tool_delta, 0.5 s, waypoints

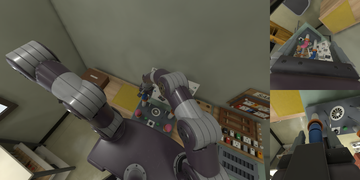R 84 747 411, 0 100 0, 89 0 -45, 65. L -294 639 308, 44 90 6, -14 1 99, 94. Base. Camera 991, 0 85 53, 100 0 0

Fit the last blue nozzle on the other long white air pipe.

R502509434500500500500 L500500500 B500500500
